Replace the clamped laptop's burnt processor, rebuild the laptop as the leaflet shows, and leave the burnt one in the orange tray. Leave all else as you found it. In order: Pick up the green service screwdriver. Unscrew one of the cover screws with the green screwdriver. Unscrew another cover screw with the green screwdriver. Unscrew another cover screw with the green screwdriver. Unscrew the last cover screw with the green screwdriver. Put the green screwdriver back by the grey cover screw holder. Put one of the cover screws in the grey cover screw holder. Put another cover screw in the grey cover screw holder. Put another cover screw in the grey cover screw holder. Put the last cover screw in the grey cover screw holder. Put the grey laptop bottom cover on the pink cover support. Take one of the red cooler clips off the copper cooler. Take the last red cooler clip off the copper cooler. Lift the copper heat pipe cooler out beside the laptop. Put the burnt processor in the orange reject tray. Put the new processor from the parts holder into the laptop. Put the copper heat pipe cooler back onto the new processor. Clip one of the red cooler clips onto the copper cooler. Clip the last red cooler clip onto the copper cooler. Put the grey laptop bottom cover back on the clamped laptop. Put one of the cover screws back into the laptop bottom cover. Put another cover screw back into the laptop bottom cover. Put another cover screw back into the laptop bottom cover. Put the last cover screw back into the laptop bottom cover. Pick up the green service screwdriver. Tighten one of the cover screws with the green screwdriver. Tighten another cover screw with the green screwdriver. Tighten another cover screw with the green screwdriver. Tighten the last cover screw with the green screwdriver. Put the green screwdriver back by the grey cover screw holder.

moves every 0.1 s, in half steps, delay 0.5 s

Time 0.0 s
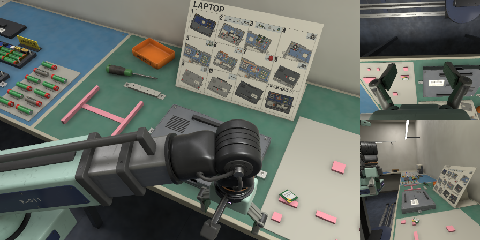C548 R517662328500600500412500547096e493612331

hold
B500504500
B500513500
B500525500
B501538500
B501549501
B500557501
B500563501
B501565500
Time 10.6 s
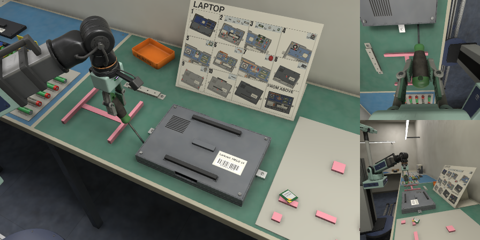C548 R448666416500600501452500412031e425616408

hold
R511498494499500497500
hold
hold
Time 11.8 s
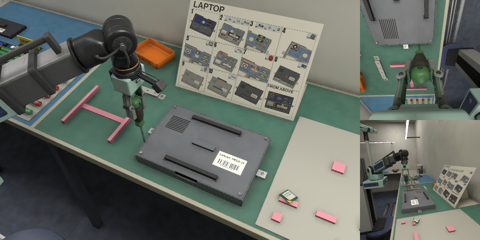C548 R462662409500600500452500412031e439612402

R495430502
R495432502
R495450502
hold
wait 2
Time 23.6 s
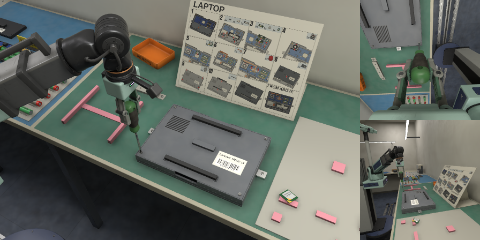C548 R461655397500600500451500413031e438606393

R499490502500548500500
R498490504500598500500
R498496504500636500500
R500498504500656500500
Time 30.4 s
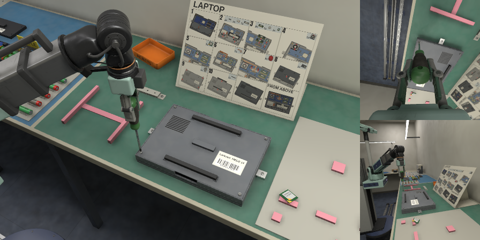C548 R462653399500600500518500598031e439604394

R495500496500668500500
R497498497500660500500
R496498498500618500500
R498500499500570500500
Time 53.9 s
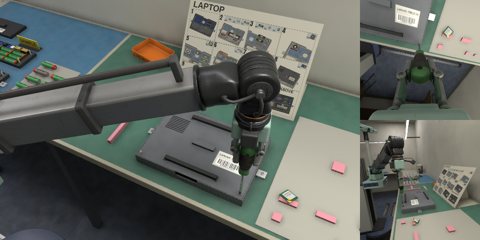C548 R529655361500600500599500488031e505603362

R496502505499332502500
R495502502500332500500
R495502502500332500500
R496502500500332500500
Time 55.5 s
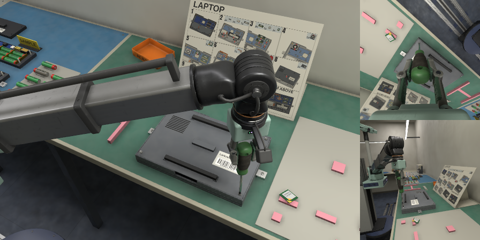C548 R527654362500600500402500479031e503603363

R502498505500656500500
R502500505500664500500
R502500505500666500500
R505500504500666500500
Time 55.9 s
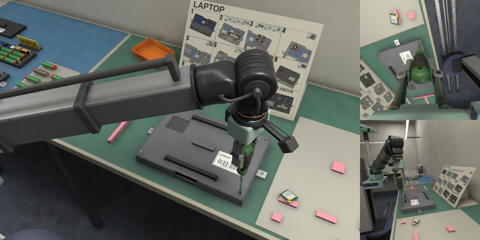C548 R527654361500600500428500430031e503602362

R506500502500666500500
R506498500500668500500
R504498500500668500500
R504498500500668500500
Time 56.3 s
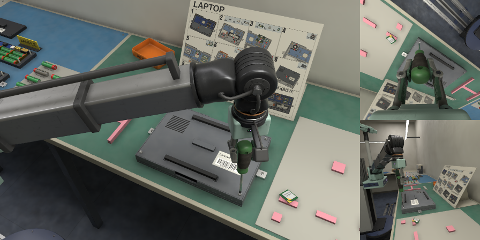C548 R528653362500600500400500498031e503602363

R505500498500668500500
R503500497500668500500
R504500495500668500500
R502500494500668500500
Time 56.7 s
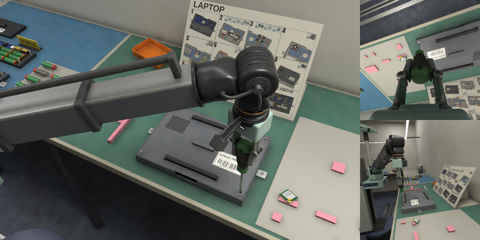C548 R528653362500600500436500577031e504602363

R500500494500668500500
R500500496500668500500
R498500495500668500500
R497500497501668498500
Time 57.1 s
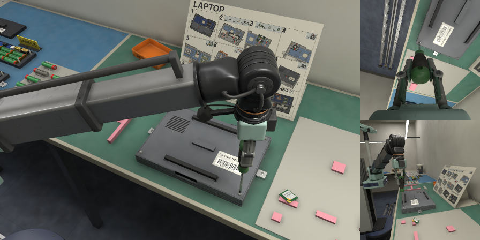C548 R529653362500600500520500598031e505602363

R497500497501668498500
R495498496500668500500
R496498498500660500500
R496498498500618500500
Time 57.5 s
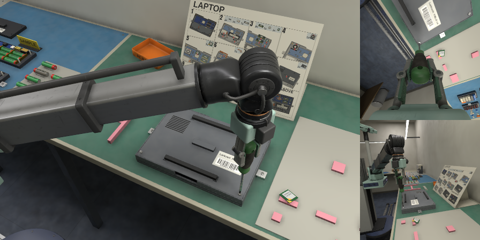C548 R529653361500600500589500546031e505602363

hold
R498500499500530500500
hold
hold
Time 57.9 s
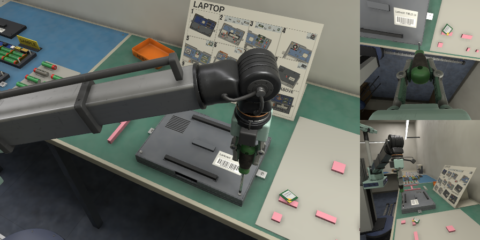C548 R529653361500600500591500459031e504602362

hold
R500506500
R500512500500492500500
R502512501500450500500
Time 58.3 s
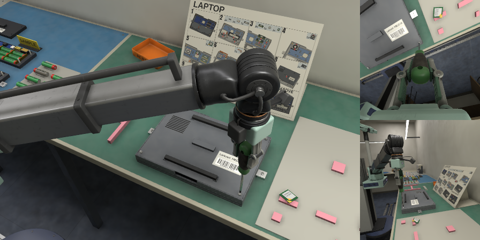C548 R528653360500600500560500420031e504602362

R504508502500402500500
R506504502500364500500
R506502502500344500500
R505502504500336500500
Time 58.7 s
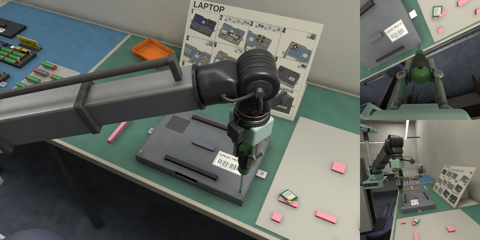C548 R528653360500600500559500419031e504602362

R502502505500334500500
R502502505500332500500
R500502504500332500500
R500502504500332500500
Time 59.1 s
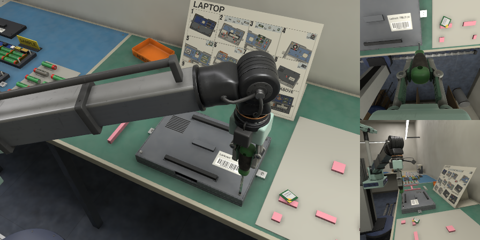C548 R529654361500600500590500457031e504603362

R498502506500332500500
R498502506500332500500
R496502505500332500500
R497502503499332502500
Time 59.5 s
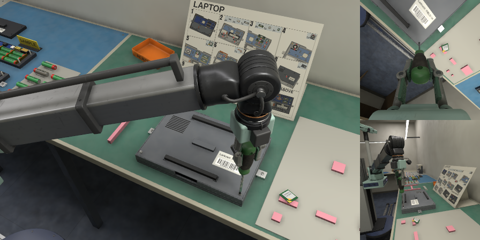C548 R529654361500600500595500532031e505603363

R495502502499332502500
R496502500499332502500
R494502500500334500500
R494502498500334500500
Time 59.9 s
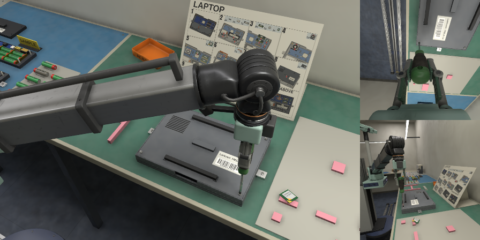C548 R529654362500600500524500597031e504603363

R494502498500332500500
R497502497500332500500
R498502495500332500500
R498502495500332500500
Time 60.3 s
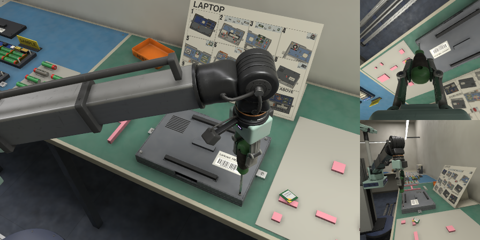C548 R528654362500600500448500585031e504603363

R500500496500340500500
R500496496500382500500
R501490498500438500500
R500488500500518500500
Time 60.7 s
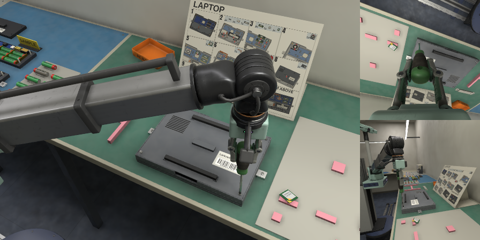C548 R527654362500600500400500502031e503603363

R498490504500588500500
R500496504500634500500
R502498505500656500500
R502500505500662500500
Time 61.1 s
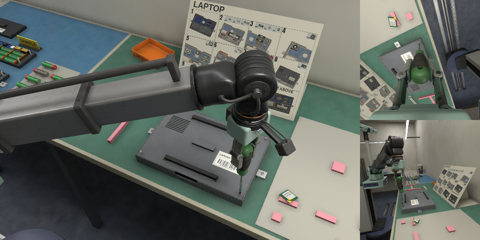C548 R527654361500600500427500432031e503603362

R502500505500666500500
R503500503500666500500
R506500502500668500500
R506498500500668500500
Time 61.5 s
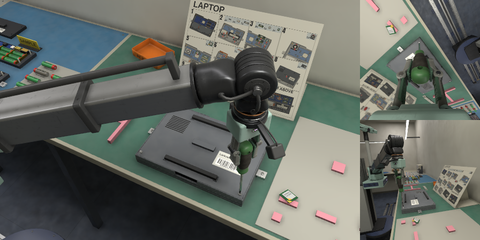C548 R527653362500600500406500467031e503602363

R506498500500668500500
R504498500500668500500
R505500498500668500500
R503500497500668500500
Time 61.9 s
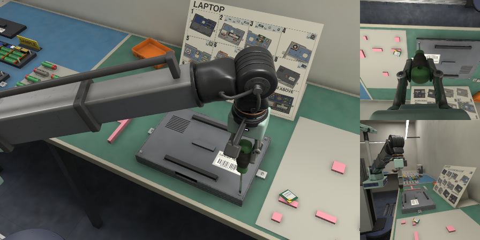C548 R528653362500600500414500551031e503602363

R504500495500668500500
R502500494500668500500
R500500494500668500500
R500500496500666500500
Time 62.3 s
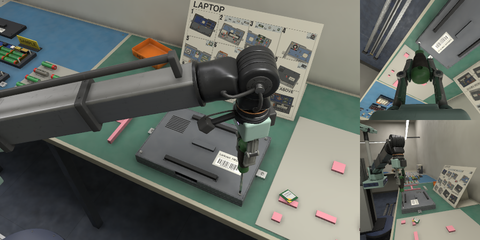C548 R529653362500600500476500597031e504602363

R498500495500666500500
R497498497501668498500
R497500497501668498500
R495498496501668498500
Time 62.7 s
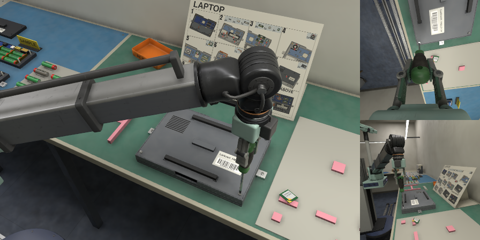C548 R529653362500600500561500580031e505602363

R494500498500660500500
R496506498500618500500
R498512499500562500500
R502512501500480500500
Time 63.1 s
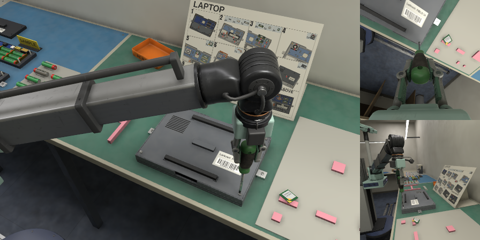C548 R529653361500600500600500492031e505602362

R504506502500414500500
R504502502500366500500
R506502502500344500500
R503502503500336500500
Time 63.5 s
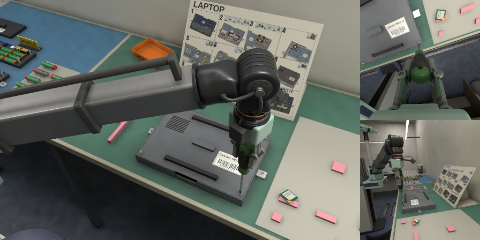C548 R528653360500600500565500424031e504602362

R503502503500334500500
R502502505500334500500
R500502504500332500500
R500502506500332500500
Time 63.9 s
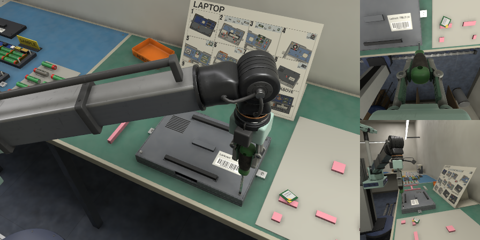C548 R529654361500600500590500457031e504603362

R498502506500332500500
R498502506500332500500
R496502505499332502500
R497502503499332502500
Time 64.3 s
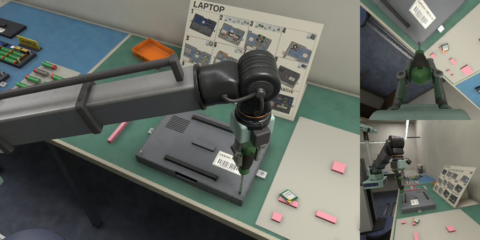C548 R529654361500600500591500542031e505603362

R495502502500332500500
R496502500500332500500
R494502500500332500500
R496502498500332500500
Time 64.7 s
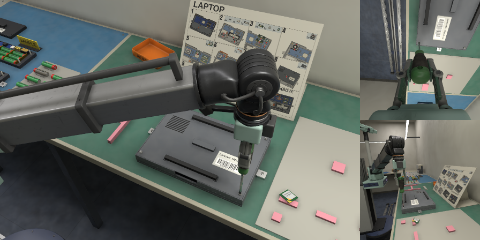C548 R529654362501600500534500594031e504603363

R494502498500332500500
R497502497500332500500
R497502497500332500500
R498502495500332500500
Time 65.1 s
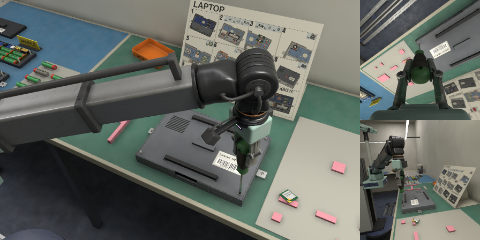C548 R528654362500600500439500579031e504603363

R500500496500342500500
R500502496500382500500
hold
hold
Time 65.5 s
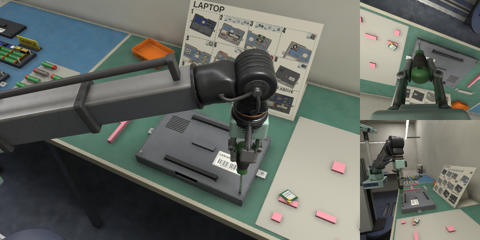C548 R528654362500600500401500513031e503603363

hold
R500502500500496500500
hold
hold
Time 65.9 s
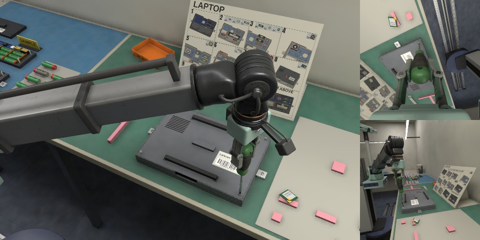C548 R527654361500600500427500431031e503603363

R500488500500492500500
R502476501500494500500
R504472510500536500500
R509476521500588500500
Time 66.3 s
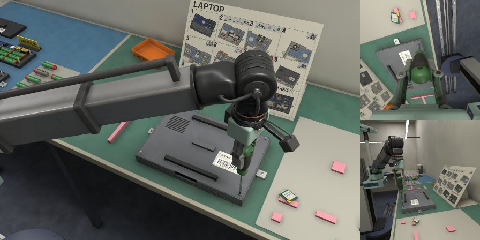C548 R527654361500600500433500426031e503603362

R517484533500630500500
R522490542500650500500
R526494548500658500500
R530498554500662500500
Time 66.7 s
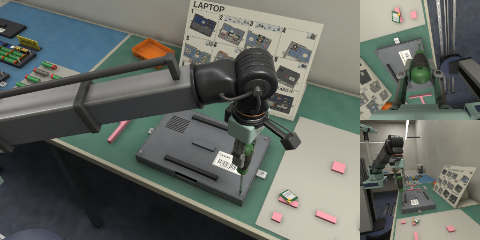C548 R527652361500600500435500424031e503602362

R533500557500662500500
R535500562500662500500
R538500564500664500500
R540498565500664500500
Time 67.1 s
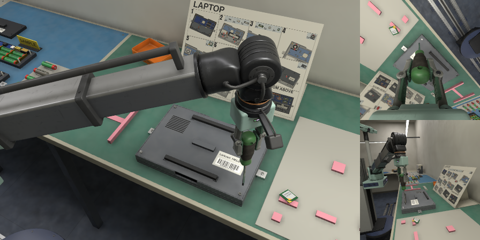C548 R530650366500600500402500479031e505599366

R541498567500664500500
R542500565501664498500
R540500565501662498500
R540500565501662498500
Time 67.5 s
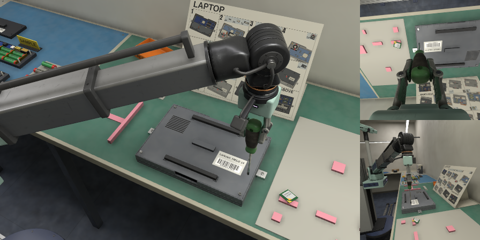C548 R534650374500600500414500551031e510599374

R537498561502664501500
R536498559502664501500
R533500555502664501500
R531500550500664500500
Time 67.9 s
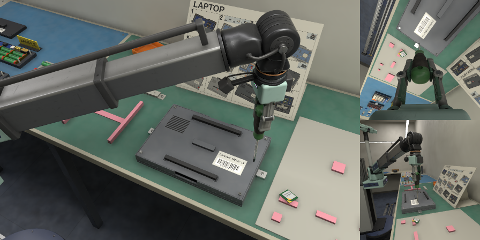C548 R541650385500600500495500600031e516598383

R527504548500664500500
R523506542500664500500
R519512536500662500500
R514516530500654500500
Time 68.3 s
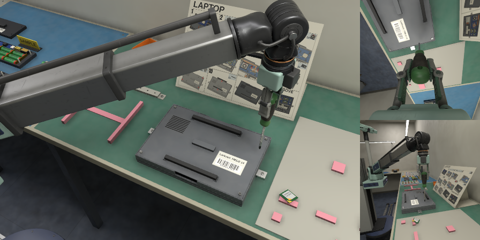C548 R546650394500600500565500576031e522598391

R509516521500614500500
R504510512500568500500
hold
hold
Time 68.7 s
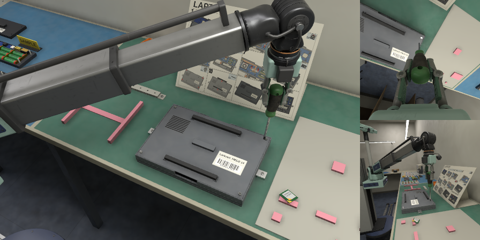C548 R551650402500600500599500488031e527599398

hold
hold
R500512500
R500522500498492499500
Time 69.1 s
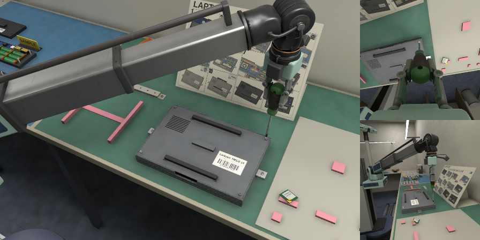C548 R553652405500600500576500435031e529601401

R502522501498452499500
R504514502500404500500
R504508502500364500500
R505506504500344500500
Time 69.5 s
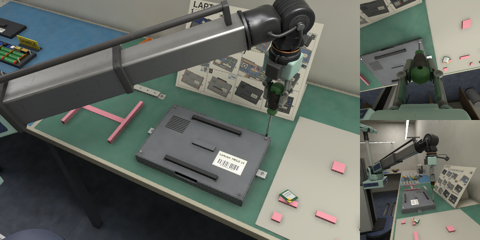C548 R553652405500600500574500433031e529601402

R503506503500336500500
R502506505500332500500
R502506505499332502500
R500506506499332502500
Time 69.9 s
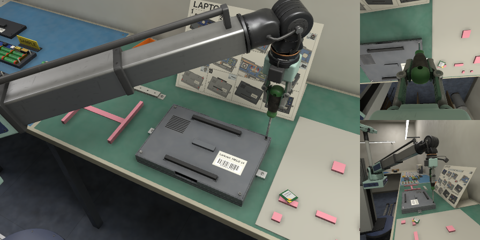C548 R553655405500600500585500448031e529603402

R500506506499332502500
R498506506500332500500
R497506503500332500500
R497506503499332502500
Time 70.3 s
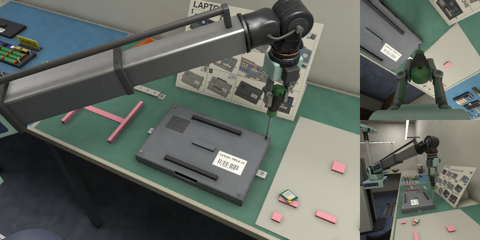C548 R553655406501600500596499529031e529603402

R496506500499330502500
R496506500499330502500
R494506498499330502500
R494506498499332502500
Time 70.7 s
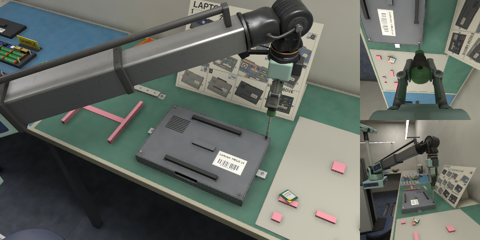C548 R553655407501600500537500593031e529603403

R497506497499332502500
R498506495499332502500
R498506495499332502500
R499506493500332500500
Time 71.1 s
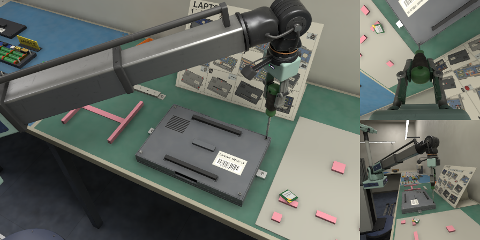C548 R553655407501600500441500581031e528603404

R500506494500332500500
R500506494500340500500
R502498496500380500500
R501492498500438500500
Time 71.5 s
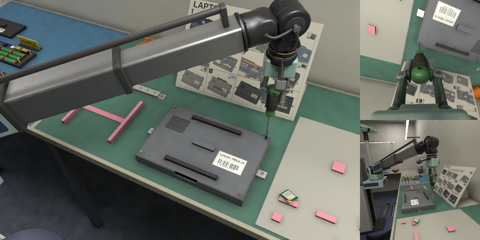C548 R552655407500600500400500505031e528603403

R500490500500518500500
R499490502500586500500
R498494504500634500500
R500498504500656500500
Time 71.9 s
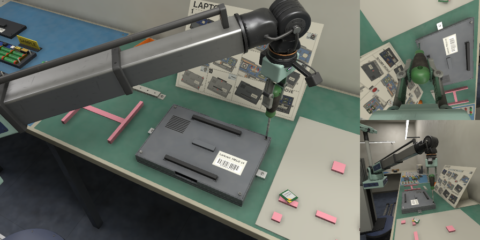C548 R552655406500600500425500434031e528603402

R502500505500664500500
R502500505500666500500
R505500504500666500500
R505500504500666500500
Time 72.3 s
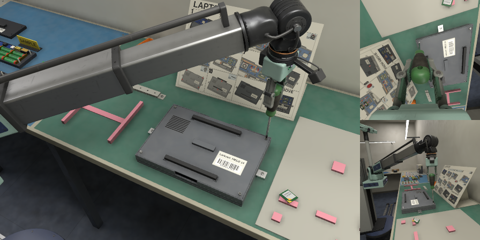C548 R552654406500600500427500432031e528602402

R506498502500668500500
R504500502500668500500
R504500500500668500500
R505500498500668500500
